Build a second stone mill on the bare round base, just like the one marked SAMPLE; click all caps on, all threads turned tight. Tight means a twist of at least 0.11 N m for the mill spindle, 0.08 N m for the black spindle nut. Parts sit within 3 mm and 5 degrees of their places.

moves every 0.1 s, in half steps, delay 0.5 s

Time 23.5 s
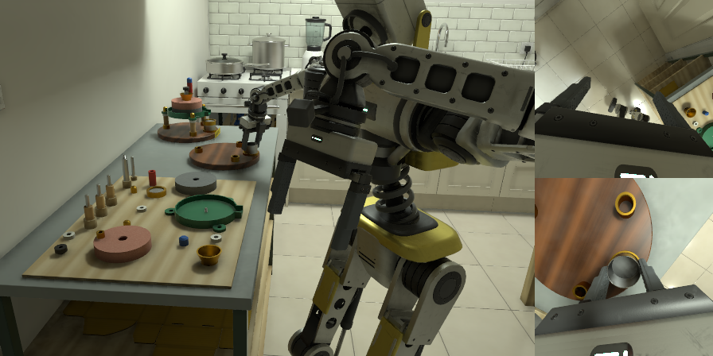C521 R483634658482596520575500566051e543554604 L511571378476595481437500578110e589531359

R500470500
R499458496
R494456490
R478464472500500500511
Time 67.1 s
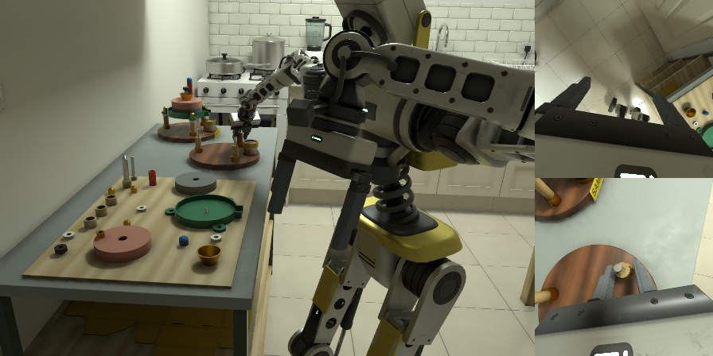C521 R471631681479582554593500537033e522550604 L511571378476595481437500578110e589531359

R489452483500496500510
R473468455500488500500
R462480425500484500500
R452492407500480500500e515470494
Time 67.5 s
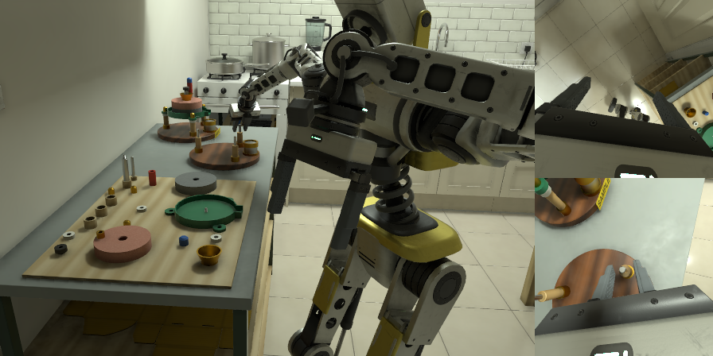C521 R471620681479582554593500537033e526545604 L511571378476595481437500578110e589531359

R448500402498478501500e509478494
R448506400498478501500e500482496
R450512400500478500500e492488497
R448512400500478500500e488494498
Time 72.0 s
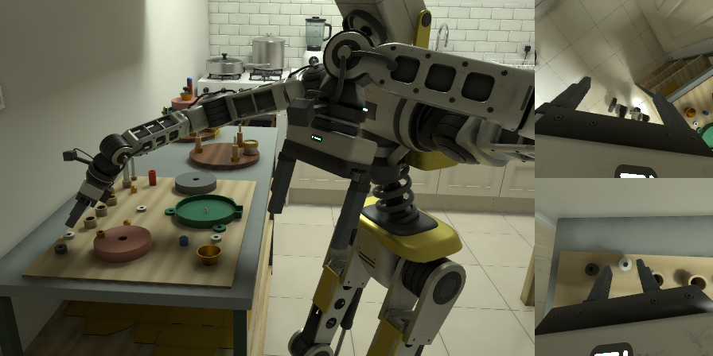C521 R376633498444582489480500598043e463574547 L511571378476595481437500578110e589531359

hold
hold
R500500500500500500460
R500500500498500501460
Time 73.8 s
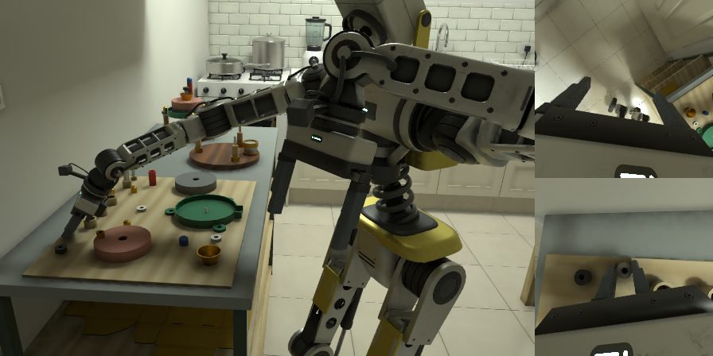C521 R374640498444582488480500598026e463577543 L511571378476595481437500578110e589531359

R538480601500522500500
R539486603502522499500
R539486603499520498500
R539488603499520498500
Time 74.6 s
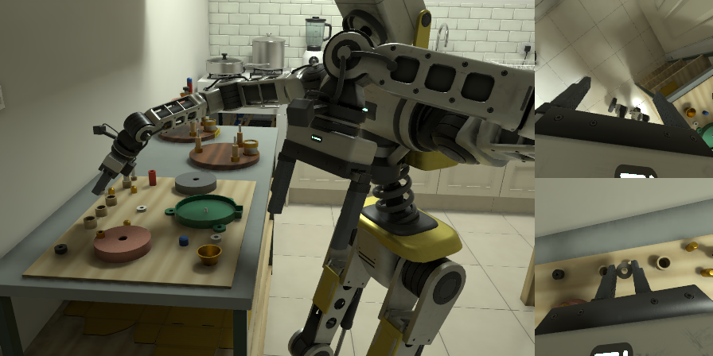C521 R386623530442581502503500600026e473565574 L511571378476595481437500578110e589531359

R539488603502522499500
R539488603501522497500
R540486602499520498500
R540486602500520500500
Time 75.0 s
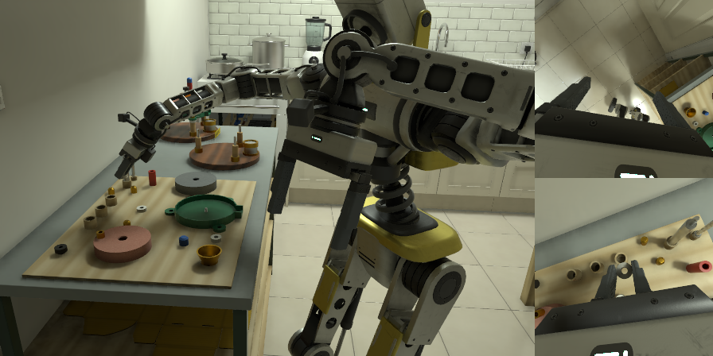C521 R395621552443581511519500598026e484559587 L511571378476595481437500578110e589531359

R540486602500522500500
R540488602500522500500e546478518
R540488602500520500500e545480515
R540486602500520500500
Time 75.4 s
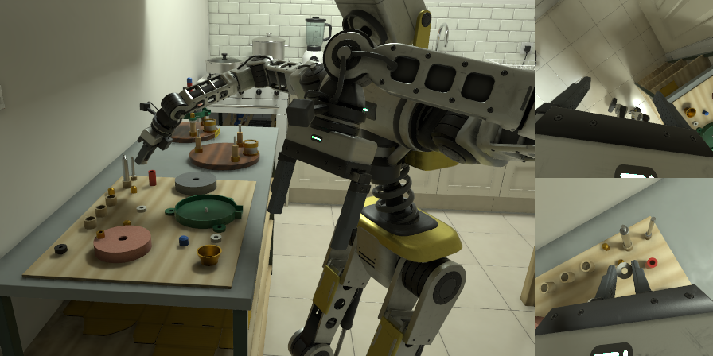C521 R404618575446582520534500594026e496552595 L511571378476595481437500578110e589531359

R540486602502522499500
R540486600502522499500
R540488602500520500500
R540486602500520500500
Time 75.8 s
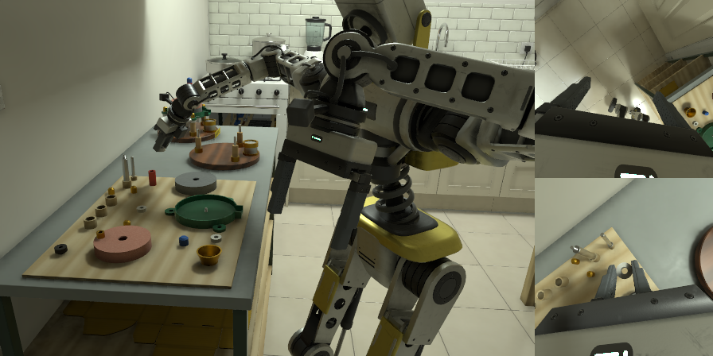C521 R413615597450582528549500587026e506545600 L511571378476595481437500578110e589531359

R542488602500522500500
R541492598500520500500
R538494595502518499500
R531498578502516499500e505510502
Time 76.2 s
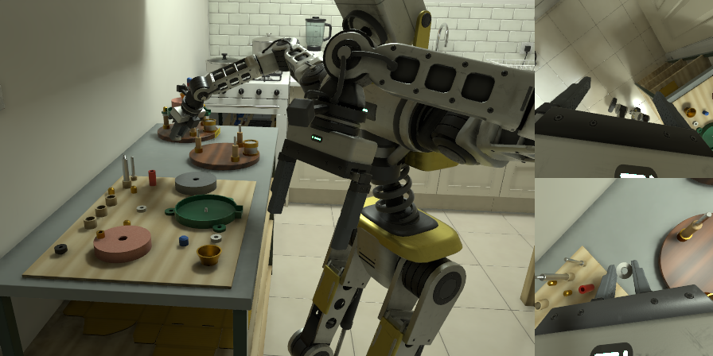C521 R422612619455582536562500578026e514540601 L511571378476595481437500578110e589531359

R524504555500512500500
R513508532500508500500
R506510515
R501506504
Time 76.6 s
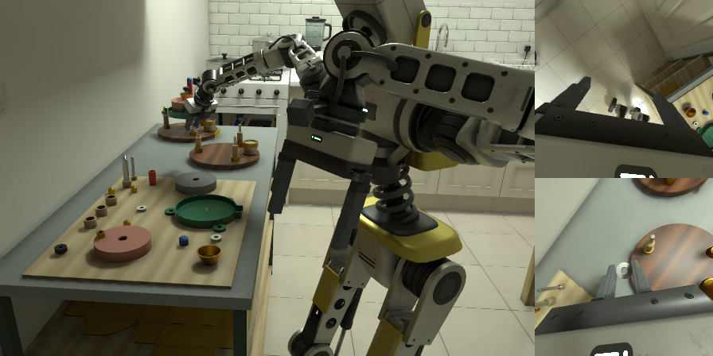C521 R432610642461582542573500568026e518538602 L511571378476595481437500578110e589531359

hold
R500500500
hold
R498500501
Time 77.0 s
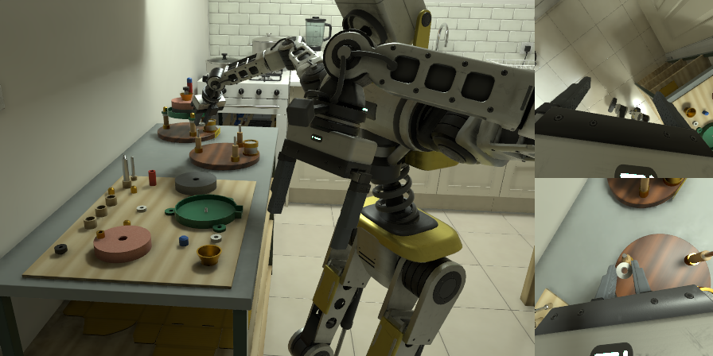C521 R437610655465582546579500561026e518540602 L511571378476595481437500578110e589531359

R489502511
R482504520
R478508526
R480512525
R487516516
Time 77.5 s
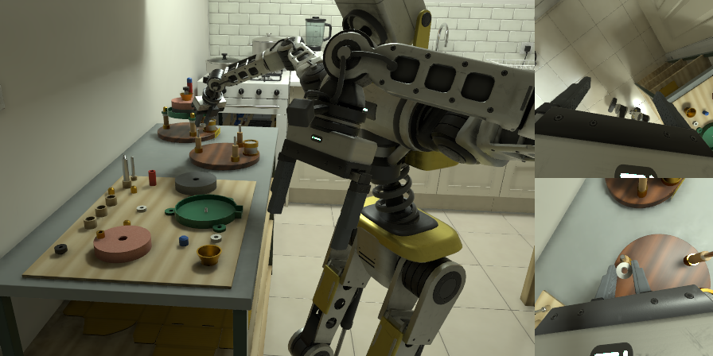C521 R437611655465582546580500561026e518540602 L511571378476595481437500578110e589531359

R496516506
R501514502
R500514500
R500514500
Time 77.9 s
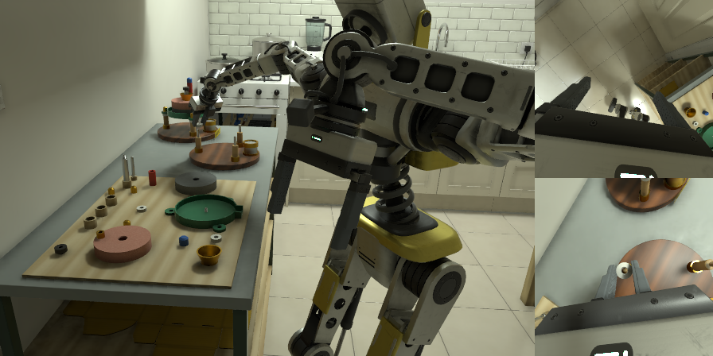C521 R433612660465582546579500561026e513543602 L511571378476595481437500578110e589531359

R500512500
hold
hold
hold
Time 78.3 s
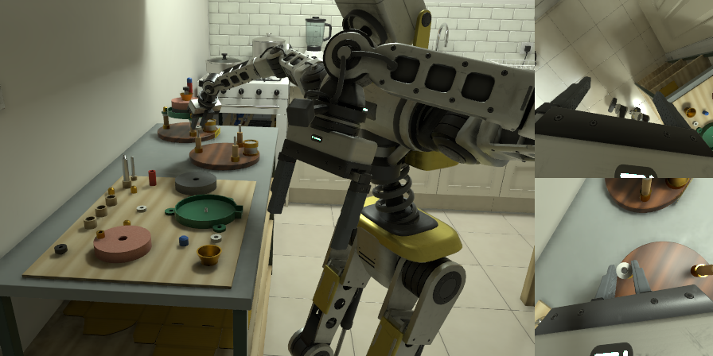C521 R432616661465582546579500561026e510545601 L511571378476595481437500578110e589531359

R500510500
R500518500
R500522500
R500520500
R503516501
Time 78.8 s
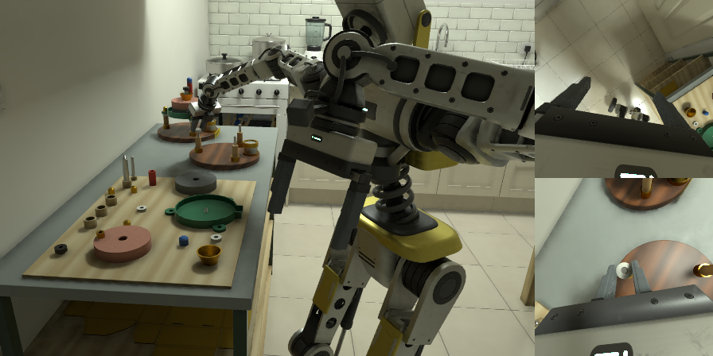C521 R432617661465582546580500561026e509546601 L511571378476595481437500578110e589531359

R500510500498500501513
hold
R499502498500500500500
hold
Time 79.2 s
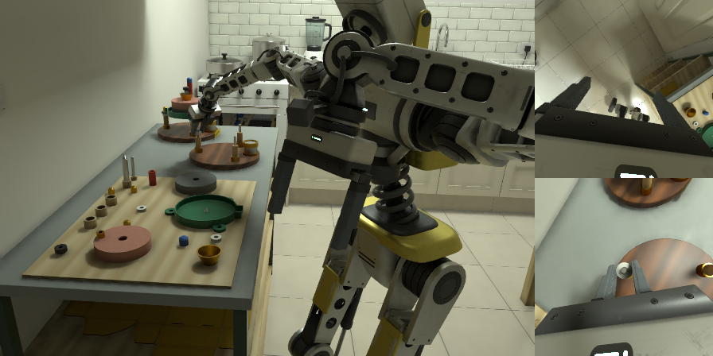C521 R432621661465582546579500561026e507547600 L511571378476595481437500578110e589531359

R500496500
R500480500
R500464500
R502454499
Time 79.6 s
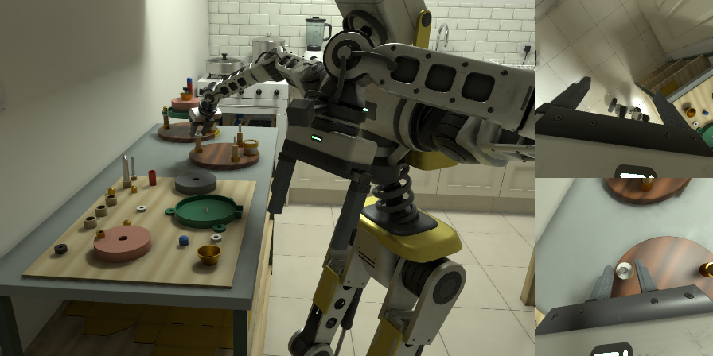C521 R432623661465582545579501561039e506548600 L511571378476595481437500578110e589531359

R501452491500498500500
R503458469500492500500
R507464441497486499500e549476511
R510474416497480499500
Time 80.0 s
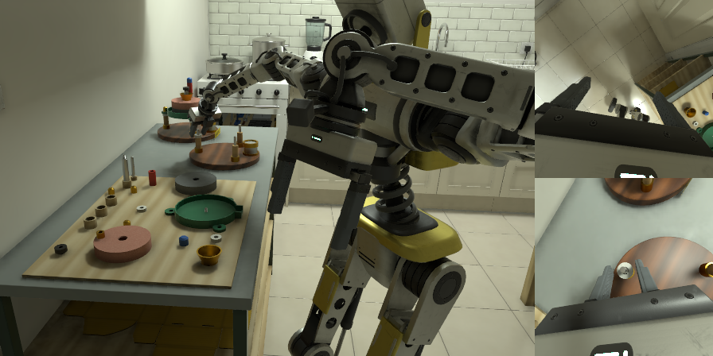C521 R432621661465582546580500561039e507547600 L511571378476595481437500578110e589531359

R510482401497476499500
R512492394497474497500
R511496392497474497500
R513500392497474497500
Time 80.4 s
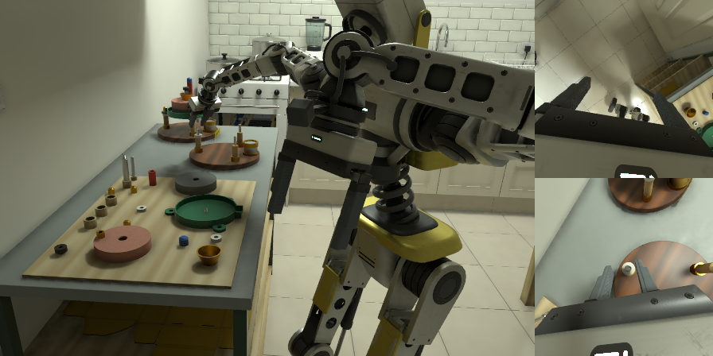C521 R433612658464582545578500563039e513542601 L511571378476595481437500578110e589531359

R513500392497474497500e525488499
R513502392497474497500e522496500
R511502392497474497500
R513500392499474496500
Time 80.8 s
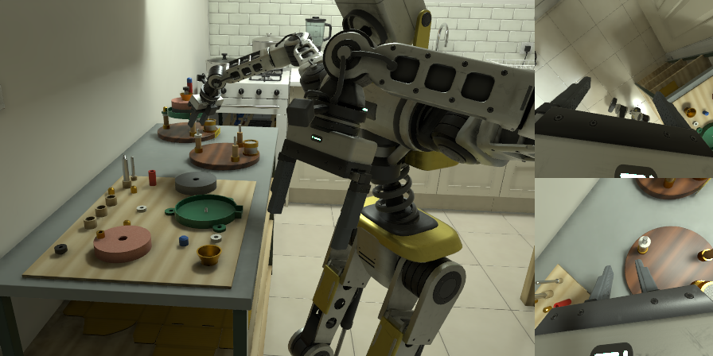C521 R435607638458583537566500575039e524536603 L511571378476595481437500578110e589531359

R513500392499474496500
R514502393499474496500
R514504393498476494500
R513506396496476495500
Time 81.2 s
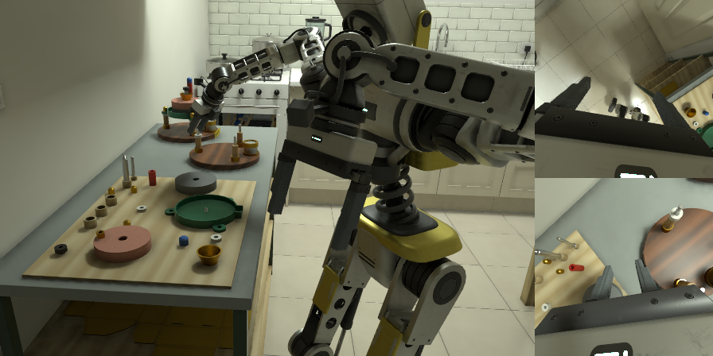C521 R437607614453584527551500586039e530533602 L511571378476595481437500578110e589531359

R511506403497476497500
R510510423499482498500
R508512445499488498500
R505512468499492498500
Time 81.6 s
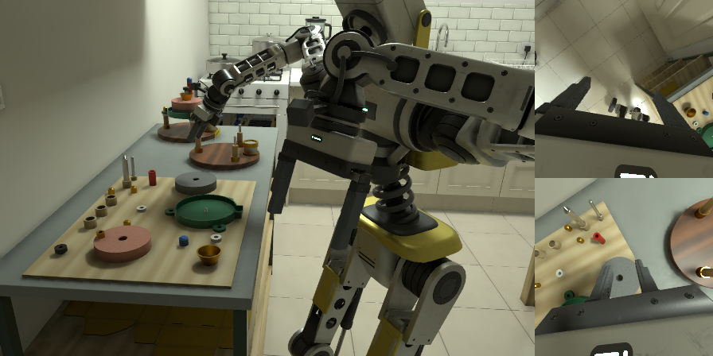C521 R441607588451586516531500595039e529532602 L511571378476595481437500578110e589531359

R500510485
R500508496500498500500
hold
hold
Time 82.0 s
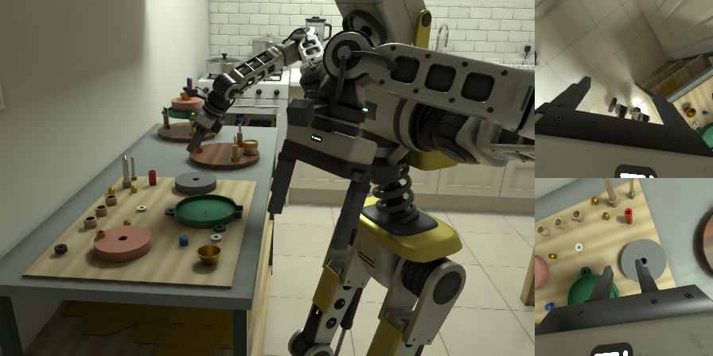C521 R443608569451587508516500599039e524533602 L511571378476595481437500578110e589531359

hold
B500500503
B500500509
B500500519
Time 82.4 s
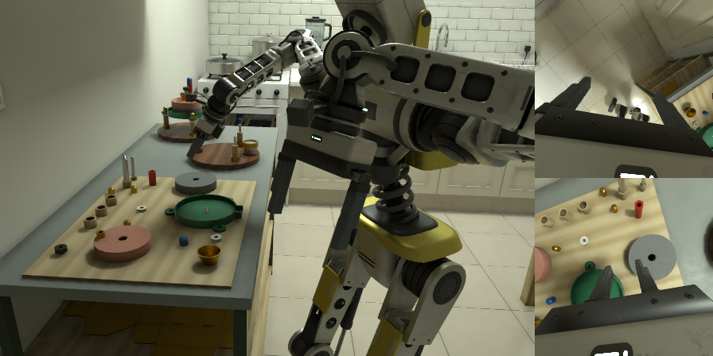C521 R443610566452587506513500599039e523534602 L511571378476595481437500578110e589531359

B500500530
R499498498 L502500499 B500500540
B500500548
R499500498 B500500556
B500500563
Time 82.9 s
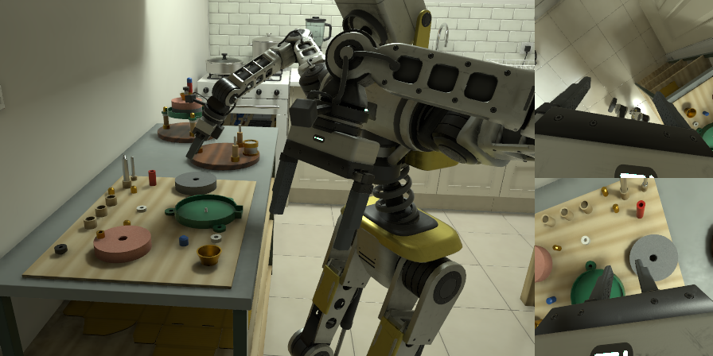C521 R442610564451587506512500599039e522534601 L512571378477595480436500577110e590531360

R499500498 L502500499 B500500568
B500500573
B500500577
R502500499 B500500579
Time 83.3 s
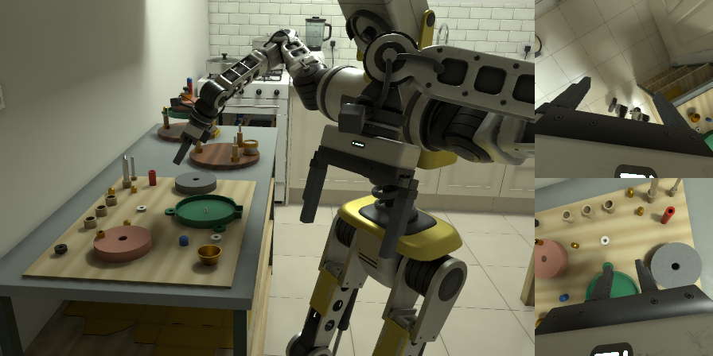C521 R434610549451587500501500600039e509534595 L525571372479595478428500569110e605531363

B500500580
B500500579
R500500500 B500500577
B500500573
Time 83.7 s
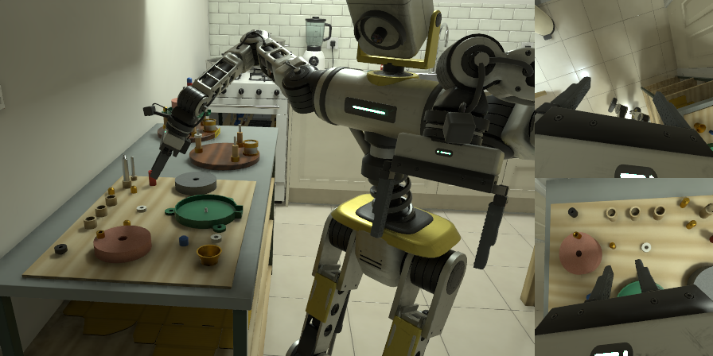C521 R424610520452587490480500598039e487534581 L550571365484595474415500553110e629531373

B500500569
B500500564
B500500557
B500500548
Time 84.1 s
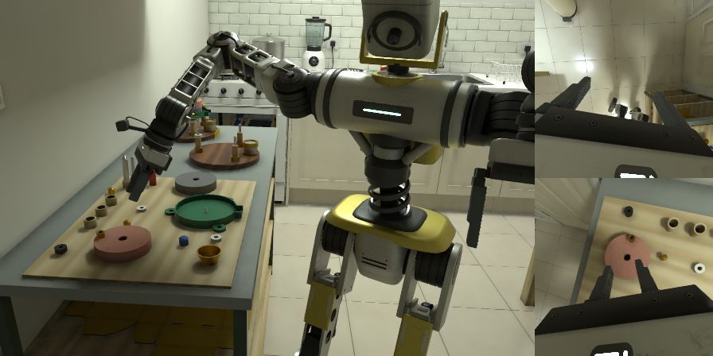C521 R420610484456587479457500590039e467534558 L579571364490595471405500531110e655531391

R499500503 B500500539
Re502506506 L497500499 B500500531
B500500521
R500500500 B500500510
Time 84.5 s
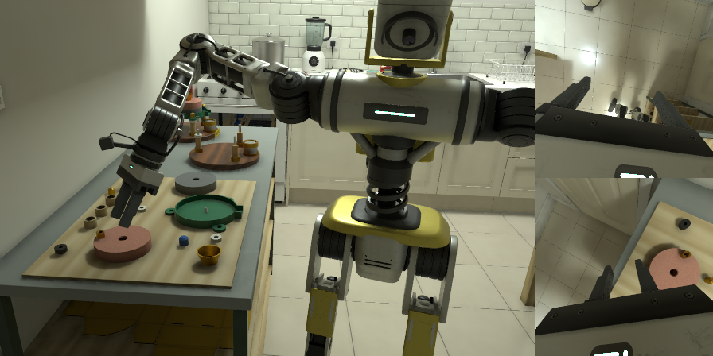C521 R424610453461587470439500579039e454534535 L605571370497595470401500510110e673531412

B496500503
R499500503 B485500502
B470500503
B456500505
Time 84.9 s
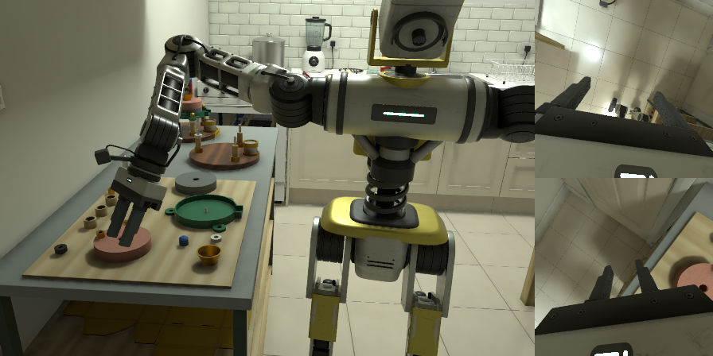C521 R429610435465587465430500571039e449535521 L619571375501595469400500498110e681531425

L500498504 B447500506
B442500507
B442499507
B445499506
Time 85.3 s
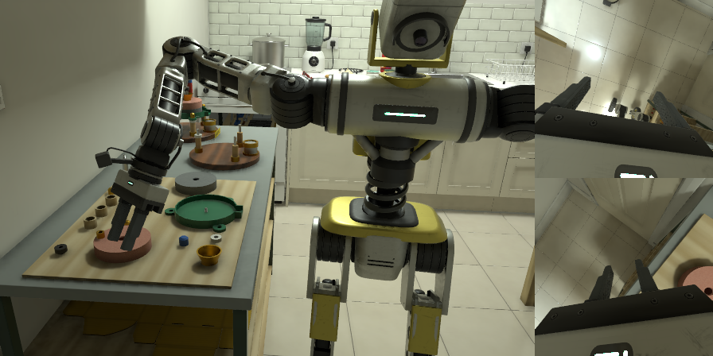C521 R430610434466587465428500569039e449535521 L622571378501595470400500496110e683531430

R499500498 B453500505
B465500504
L501502497500500500500 B479500503
B493500500
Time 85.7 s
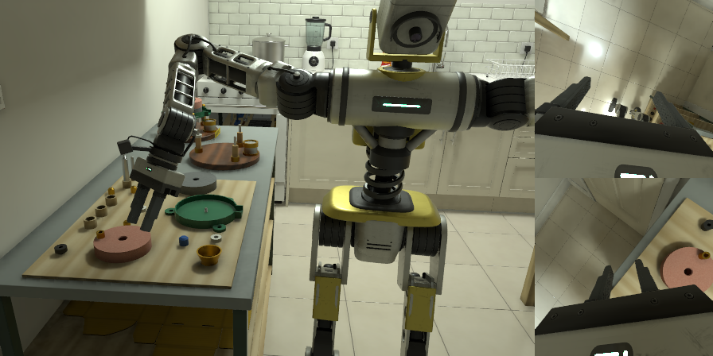C521 R435610454467587464427500568039e452535541 L627571401502595470400500494110e687531453

B501500494
B502500484
B500500474
R500500504 L498498501 B499500465
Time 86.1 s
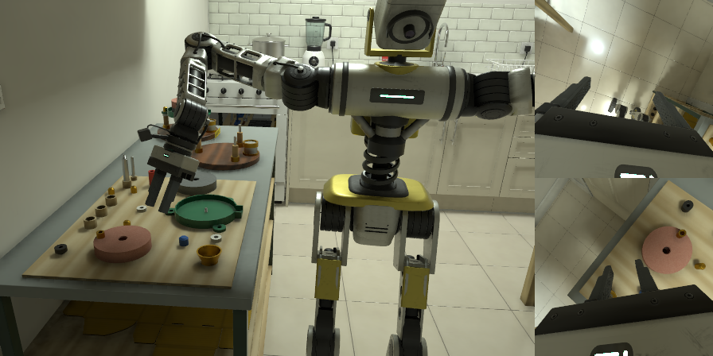C521 R439610473467587463426501567039e454535560 L632571423502595469400500492110e691531476

B499500456
B500500448
R498500501 B500500441
R499500503 L498500501 B500500434
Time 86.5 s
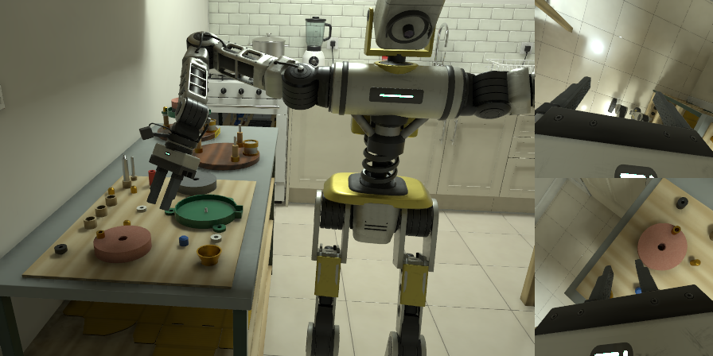C521 R438610477467587464427500568039e455535563 L630571423502595469400500494110e690531475

B500500429
B500500425
B500500422
B500500420
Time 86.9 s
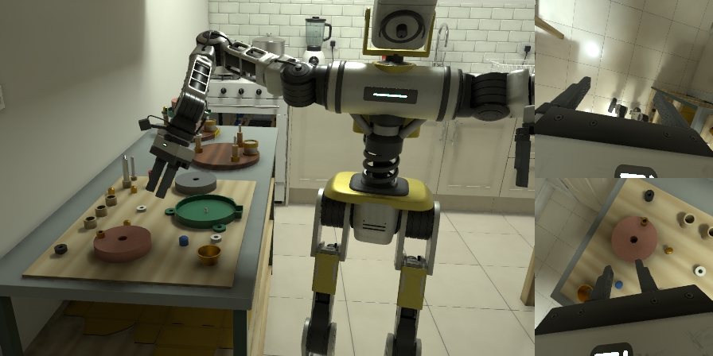C521 R431610499462587470438500579039e462535584 L612571416497595469400500510110e678531456

B500500420
B500500421
B500500423
B500500426
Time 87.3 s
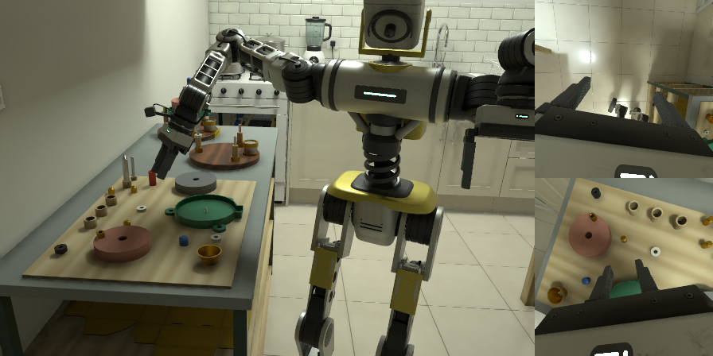C521 R427610527457587477454500589039e473535602 L589571411491595471404500528110e664531440

B500500430
B500500436
B500500442
B500500450
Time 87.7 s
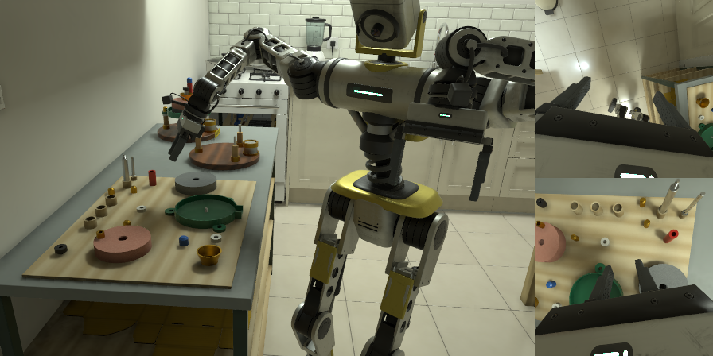C521 R431610567452587490480500598039e498535630 L556571412484595474415500553110e632531417

B500500458
R499500498 B500500467
L502500499 B500500476
B500500486
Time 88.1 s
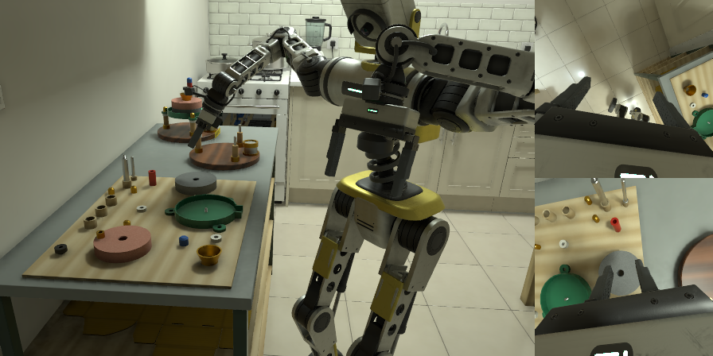C521 R441610596451587500501501600039e519535643 L532571418479595478428500569110e608531408

R499500498 L502500499
hold
hold
hold
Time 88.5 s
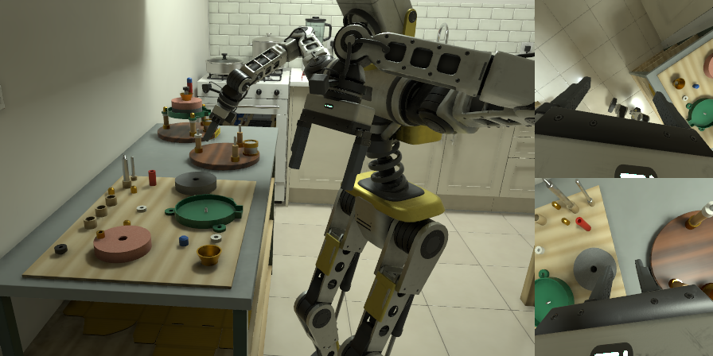C521 R449610611451587505512501599039e529535648 L519571424477595480436500577110e597531406

R500486496
R499472486500498500503
R498474462499494498500
R495484439500490496500
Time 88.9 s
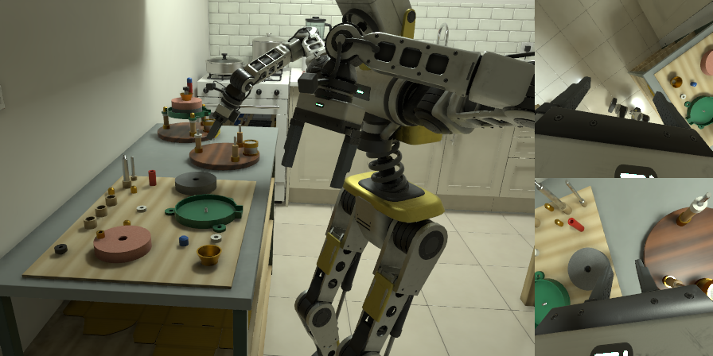C521 R451610613451587507514500599039e532535649 L517571425476595481438500579110e594531405

R493500417500488494500
R493514402500486494500
R497522394500484494500
R499524393500484494500
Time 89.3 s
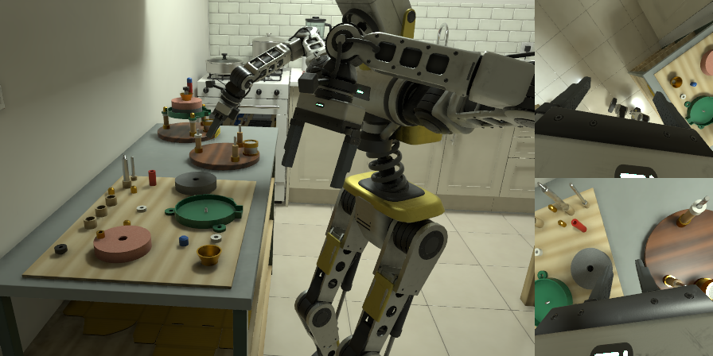C521 R451607612451587506514500599043e532535649 L517571425476595481438500579110e594531405

R501524394500484494500
R506524395500484494500
R510524395500484496500
R513524396500484496500
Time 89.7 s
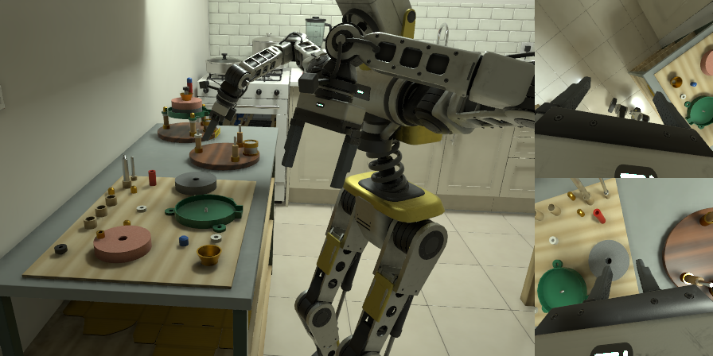C521 R450607595455589502505500600042e520541648 L517571425476595481438500579110e594531405

R515524397502484493500e429552429
R520524398502484493500
R522522399502484493500
R529524398502484493500
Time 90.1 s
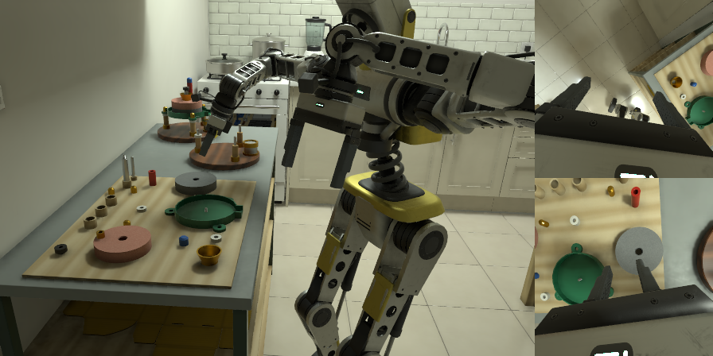C521 R450612572459591497493500600042e500554640 L517571425476595481438500579110e594531405

R531522399500482496500
R534522401500482496500
R537524404502484493500
R539524403502484493500e480524405
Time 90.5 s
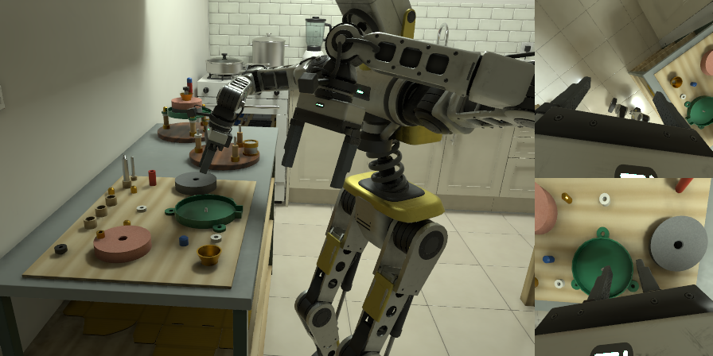C521 R453617549464593493481500598042e484566624 L517571425476595481438500579110e594531405

R540524407502484495500
R540524415502486495500
R533526436500488496500
R523526454499492498500
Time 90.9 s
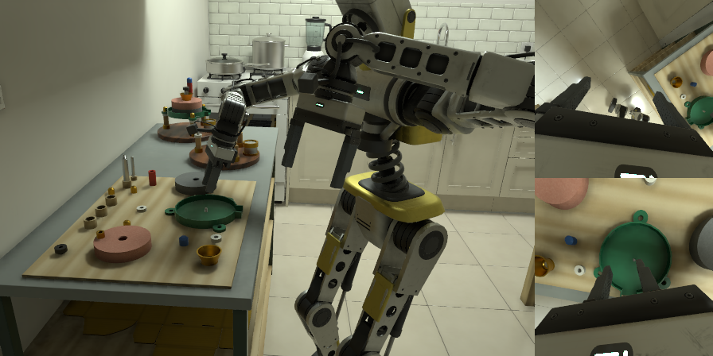C521 R460622527470595490468500595042e475576604 L517571425476595481438500579110e594531405

R512522476499496498500
R505516491
R501508497
hold
